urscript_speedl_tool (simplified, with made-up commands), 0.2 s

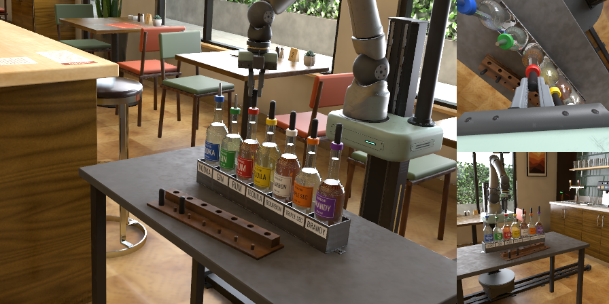R 103 401 1738, 0 100 0, 100 0 2, 16. Base. Camera 749, 2 32 95, 100 -6 0

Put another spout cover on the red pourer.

speedl(in_tool([0.000, 0.000, 0.029, 0.00, 0.00, 0.00]), a=5)
rq_move(255)
set_base([0.000, 0.000, 0.00])
